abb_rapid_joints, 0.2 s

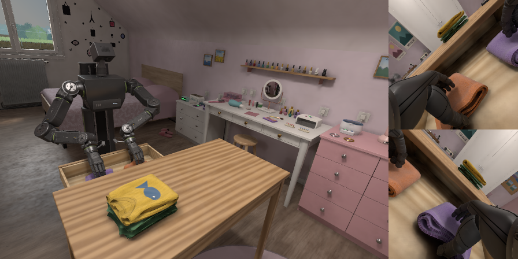R joints 31 38 -38 96 20 -59 39, 609 -231 733, 20 0 -98, 98 1 20, 63, tips 13 1 105, 18 77 105, 3 77 105, -11 77 102, -23 78 91. L joints 74 9 -102 78 26 -66 92, 609 -39 732, 20 0 -98, -98 -1 -20, 63, tips 12 -1 105, 18 -77 105, 3 -77 106, -11 -77 102, -23 -77 91. Torso joints 604. Base. Camera 1575 -502 1387, -67 64 -37, 66 75 8
T_ROB_R: MoveAbsJ [31.4,38.1,-37.6,96.0,19.8,-58.8,38.6], vmax, fine, tool0;
T_ROB_R: g_MoveTo 63.0;
T_ROB_R: Set_thumb [13.0,1.2,104.6];
T_ROB_R: Set_index [17.6,76.6,105.4];
T_ROB_R: Set_middle [3.4,76.9,105.4];
T_ROB_R: Set_ring [-10.7,76.8,102.1];
T_ROB_R: Set_little [-23.3,78.0,90.7];
T_ROB_L: MoveAbsJ [74.4,8.9,-101.6,77.9,25.5,-66.3,91.8], vmax, fine, tool0;
T_ROB_L: g_MoveTo 62.7;
T_ROB_L: Set_thumb [12.4,-1.5,104.6];
T_ROB_L: Set_index [17.9,-77.0,105.5];
T_ROB_L: Set_middle [3.0,-76.6,105.5];
T_ROB_L: Set_ring [-10.6,-76.9,102.0];
T_ROB_L: Set_little [-23.3,-76.6,91.2];
Set_torso [604.2];
Set_base [0.0,0.0,0.0];

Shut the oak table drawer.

T_ROB_R: MoveAbsJ [32.7,38.1,-37.9,95.7,22.3,-61.3,37.5], vmax, fine, tool0;
T_ROB_R: g_MoveTo 62.1;
T_ROB_R: Set_thumb [13.1,1.4,104.6];
T_ROB_R: Set_index [17.6,76.6,105.1];
T_ROB_R: Set_middle [3.6,76.9,105.1];
T_ROB_R: Set_ring [-10.8,76.5,102.0];
T_ROB_R: Set_little [-23.2,78.4,90.8];
T_ROB_L: MoveAbsJ [74.9,8.8,-100.7,77.5,29.2,-66.5,89.2], vmax, fine, tool0;
T_ROB_L: g_MoveTo 62.2;
T_ROB_L: Set_thumb [12.5,-1.3,104.7];
T_ROB_L: Set_index [17.8,-77.1,105.5];
T_ROB_L: Set_middle [3.0,-76.8,105.5];
T_ROB_L: Set_ring [-10.4,-77.2,101.8];
T_ROB_L: Set_little [-23.4,-78.8,90.0];
Set_base [-0.1,-0.1,0.0];
